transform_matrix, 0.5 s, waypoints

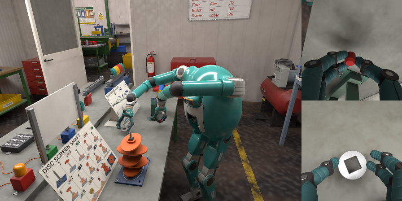R 540 -280 828, 46 38 -80, 72 -69 9, 54, tips 0 -33 146, 12 43 147, -12 35 147. L 259 -242 833, -5 -28 -96, 98 -18 0, 10, tips 0 13 144, 12 -15 146, -12 -13 146. Base. Camera 955 964 1580, -43 -82 -38, -88 47 -4
right matrix: 0.518 0.723 0.458 0.540 0.621 -0.686 0.380 -0.280 0.589 0.088 -0.803 0.828; gripper: 0.054; thumb: 0.000 -0.033 0.146; index: 0.012 0.043 0.147; middle: -0.012 0.035 0.147
left matrix: 0.176 0.983 -0.048 0.259 0.941 -0.182 -0.284 -0.242 -0.288 0.005 -0.958 0.833; gripper: 0.010; thumb: 0.000 0.013 0.144; index: 0.012 -0.015 0.146; middle: -0.012 -0.013 0.146
base: 0.000 0.000 0.000

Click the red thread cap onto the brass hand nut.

right matrix: 0.555 0.682 0.476 0.557 0.587 -0.726 0.357 -0.210 0.589 0.081 -0.804 0.925; gripper: 0.039; thumb: 0.000 -0.027 0.145; index: 0.012 0.042 0.147; middle: -0.012 0.021 0.145
left matrix: 0.175 0.983 -0.051 0.254 0.942 -0.182 -0.283 -0.172 -0.287 0.001 -0.958 0.935; gripper: 0.000; thumb: 0.000 -0.004 0.136; index: 0.012 0.000 0.140; middle: -0.012 0.002 0.140
